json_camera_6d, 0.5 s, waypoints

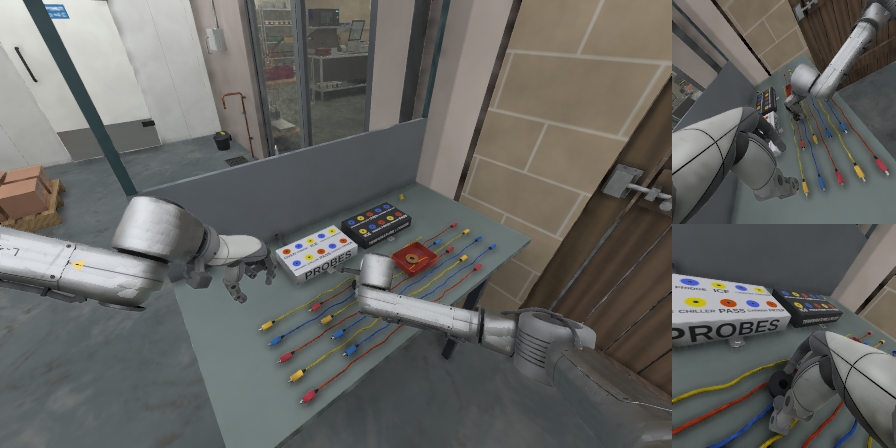R 73 192 862, -20 74 64, 28 -59 76, 22, tips 15 23 122, 17 76 123, 7 47 71, -11 44 63. L -160 128 550, 0 80 60, -66 45 -60, 27, tips 14 -21 134, 16 -81 135, 7 -47 80, -11 -44 71. Base. Head -4 37. Camera 674, 0 -80 -60
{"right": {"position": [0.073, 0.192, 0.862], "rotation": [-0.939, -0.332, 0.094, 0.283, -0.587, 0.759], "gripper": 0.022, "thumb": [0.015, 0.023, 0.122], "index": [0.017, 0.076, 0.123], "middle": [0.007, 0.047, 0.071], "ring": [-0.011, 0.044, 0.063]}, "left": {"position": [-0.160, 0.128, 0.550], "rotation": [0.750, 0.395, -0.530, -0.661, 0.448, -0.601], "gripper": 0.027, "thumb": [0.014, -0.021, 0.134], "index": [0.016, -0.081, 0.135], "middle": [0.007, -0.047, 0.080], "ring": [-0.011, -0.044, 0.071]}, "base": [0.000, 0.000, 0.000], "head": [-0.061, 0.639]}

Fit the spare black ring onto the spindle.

{"right": {"position": [0.073, 0.184, 0.857], "rotation": [-0.939, -0.332, 0.094, 0.283, -0.587, 0.759], "gripper": 0.007, "thumb": [0.015, 0.028, 0.121], "index": [0.018, 0.070, 0.122], "middle": [0.007, 0.049, 0.068], "ring": [-0.011, 0.046, 0.061]}, "left": {"position": [-0.160, 0.128, 0.550], "rotation": [0.750, 0.395, -0.530, -0.661, 0.448, -0.602], "gripper": 0.027, "thumb": [0.014, -0.021, 0.134], "index": [0.016, -0.081, 0.135], "middle": [0.007, -0.047, 0.079], "ring": [-0.011, -0.044, 0.070]}, "base": [0.000, 0.000, 0.000], "head": [-0.062, 0.639]}
